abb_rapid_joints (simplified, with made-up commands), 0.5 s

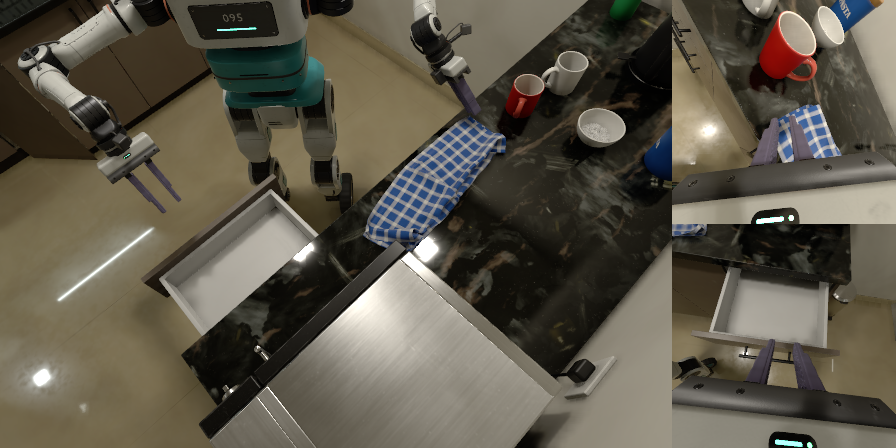R joints 80 55 -73 107 -96 70 7, 533 -174 1027, 35 36 -86, 71 -71 0, 34. L joints 93 141 -110 140 -144 64 132, 201 613 956, 33 56 -76, 77 31 56, 20. Torso joints 402. Camera 1028 339 1900, -44 -9 -89, -4 100 -9
T_ROB_R: MoveAbsJ [80.4,55.1,-73.4,107.4,-95.9,69.9,6.6], v10, fine, tool0;
T_ROB_R: g_MoveTo 33.9;
T_ROB_L: MoveAbsJ [93.2,141.2,-109.6,139.7,-144.1,63.6,132.2], v10, fine, tool0;
T_ROB_L: g_MoveTo 19.9;
Set_torso [401.7];

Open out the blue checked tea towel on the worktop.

T_ROB_R: MoveAbsJ [80.4,55.2,-73.3,107.4,-95.8,70.0,6.6], v10, fine, tool0;
T_ROB_L: MoveAbsJ [90.3,130.2,-96.4,133.1,-121.9,76.6,130.6], v150, fine, tool0;
T_ROB_L: g_MoveTo 16.9;
